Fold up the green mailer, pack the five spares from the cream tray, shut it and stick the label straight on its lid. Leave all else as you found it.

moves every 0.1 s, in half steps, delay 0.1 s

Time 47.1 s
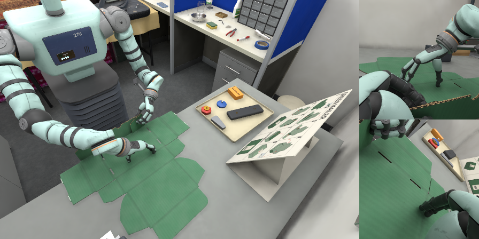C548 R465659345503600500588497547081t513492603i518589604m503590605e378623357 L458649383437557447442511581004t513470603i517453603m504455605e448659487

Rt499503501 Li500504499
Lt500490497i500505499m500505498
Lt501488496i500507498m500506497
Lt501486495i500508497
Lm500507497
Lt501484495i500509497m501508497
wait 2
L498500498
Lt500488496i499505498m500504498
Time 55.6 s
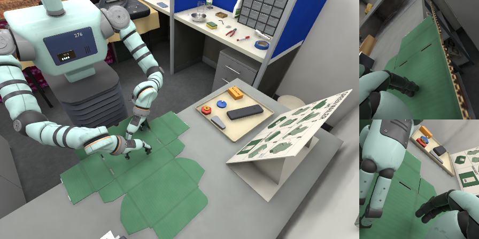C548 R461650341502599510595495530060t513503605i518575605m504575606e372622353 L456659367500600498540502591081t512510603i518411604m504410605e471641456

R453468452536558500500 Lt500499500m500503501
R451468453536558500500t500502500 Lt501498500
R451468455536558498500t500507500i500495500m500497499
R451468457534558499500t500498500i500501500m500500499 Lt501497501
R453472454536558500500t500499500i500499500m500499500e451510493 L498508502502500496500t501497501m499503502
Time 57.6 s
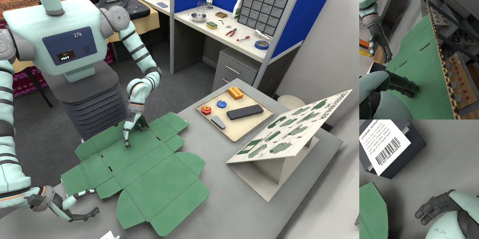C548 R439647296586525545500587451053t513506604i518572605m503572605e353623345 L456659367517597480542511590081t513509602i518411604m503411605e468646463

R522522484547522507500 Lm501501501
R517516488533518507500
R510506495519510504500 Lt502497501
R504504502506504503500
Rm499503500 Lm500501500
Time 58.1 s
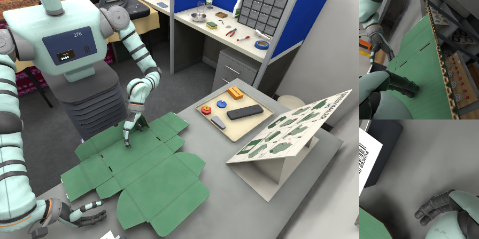C548 R443650292590517539491597477053t513506604i518572605m504571605e365612343 L456659368517596480542511590081t513508603i518411604m503411606e468645463

hold
Lt503498500
Rm499504500
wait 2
Lt503498501
Rm499504499 Lm501501500
hold
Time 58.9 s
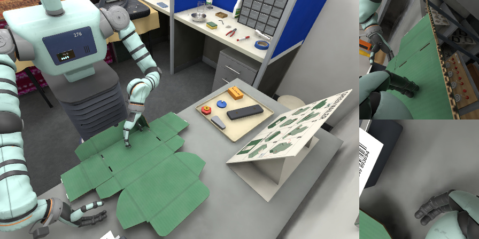C548 R444650292590518539490597477053t513506604i518572605m504572605e365612343 L456659368517596480542511590081t513508603i518411604m503410605e468645463

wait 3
Rm499504500
hold
Lt503498500
R503504508
R520506522
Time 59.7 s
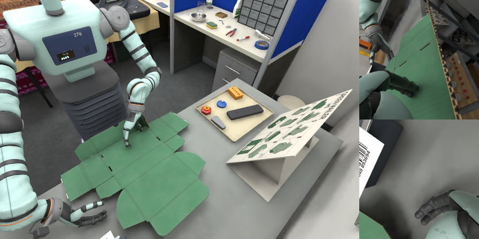C548 R444650292590518539490597477054t513506604i518572605m503573605e365613344 L456659368517596480542511590081t513508603i518411604m504410605e468645463

R538508534 L500506500
R548508541 Lm500501501
R553510545502498496500
R553508545 Lt504498501
R546500542499500494500
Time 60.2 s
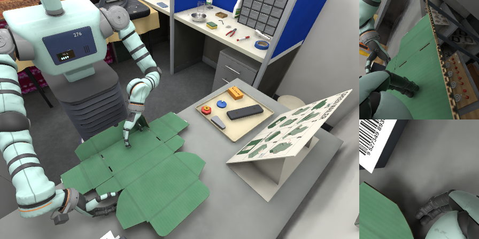C548 R455650301590519539490597476053t513506604i518572605m504572605e369616347 L456659368517596480542511590081t513508602i518411604m503410605e468645463

R527482531495500492500m499505499
R506464519489500491500 L502506500500500502500
R492460519485500487500m500499500 L502508500507500507500
R486464522481498488500m501497500 L502510500511498511500
R484468522481498488500m501496500 L502510500513498511500
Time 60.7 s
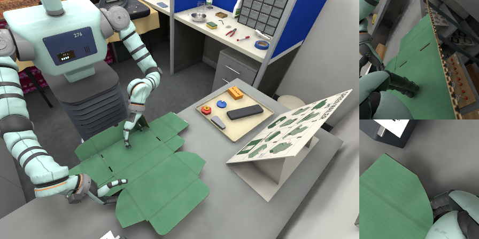C548 R459643308591517537496594467055t513507604i518573605m503576605e362624348 L456659367514598483542510590081t514508603i518411604m504411605e469644462

R484472524481500490500m500497500 L504512498515500513500
R483474526481500490500 L504514498517500512500t500500501
R481476526481500490500m499496500 L504516498519498510500t498502500
R481478528481500490500m499496500 L504516498519498510500t497503499m500500501
R481480528481498490500i500498500m499495500 L504516500515500509500e498494482
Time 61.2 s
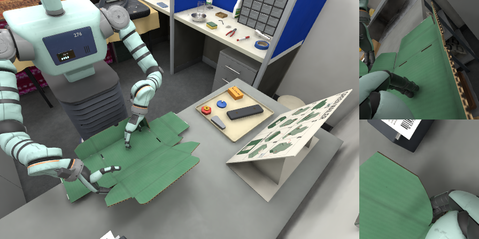C548 R454637314593515534504586449055t513507604i518574605m504575605e351632351 L456659367503600494541505591081t515508604i518411604m504411604e471641457

R481482528481498490500 L504516502510500503500t497502499m500499502
R479484530481500490500i500498500m500494500 L502516502t498500500
R477488530481500490500m500493500 Lt498499500
R479490530479498490500 Lt499498500m499499502
R479494532479498490500i500498501m500493500 Lt499497500
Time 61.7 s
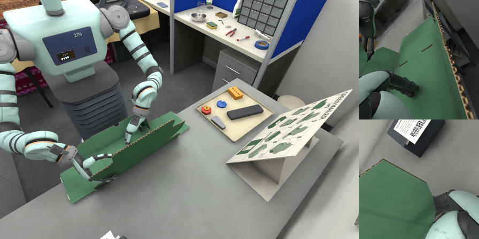C548 R448633322594513531512573433054t513507604i517573605m503574606e341639356 L456659367499600496541504591081t513509603i518411604m504411605e470641457

R477498532481500490500 Lt500497501m499499502
R477500532481500490500 Lt500497501
R479502532481498490500 Lt500496501m499498502
R479504532479498492500m500495499 Lt500497501
R479506532481500492500
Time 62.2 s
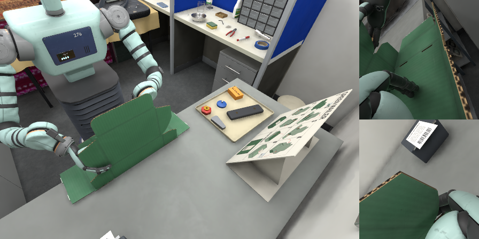C548 R441633331595510529519557420053t513507604i517573606m503571606e332647365 L456659367500600496541504591081t513508603i518411604m504411605e470641457

R483508528483500492500i501498500m500497499
R486508522487498495500 Lm498498501
R493504513494500499500i500499499m500499499 Lt500498500m498497501
R500502504498500500500 Lt501498500
Rm500499499
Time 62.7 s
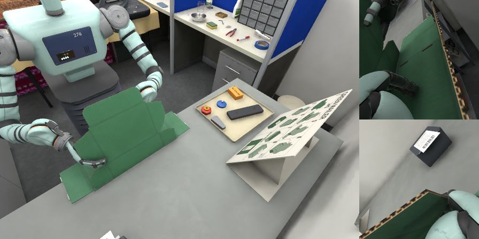C548 R437635336596508528522547414052t513507604i518571605m504570605e327650370 L456659367500600497541503591081t512508603i518411604m504411606e470641457

Rm500499500 Lt501497500
Ri500501500m499500500 Lm497497500
Rm499500500 Lt501497501
hold
R508498497m500501500 Lm496497500
R522494480 L502516502506498499500t502497501m496496500
R538496460i500500501
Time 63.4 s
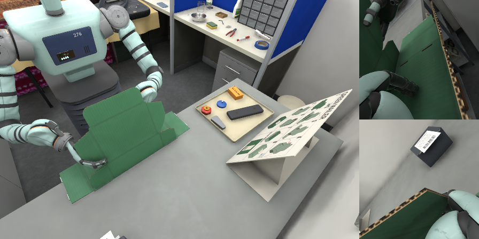C548 R438634335596507529522546414053t513507604i518573605m503572605e329649368 L456659367500600497541503591081t512508603i518411604m504411605e471641456

R551504445
R552514434498500500500
R537526430494498501500 L502516500t503498500
R511532429488494503500
R471528433482490504500
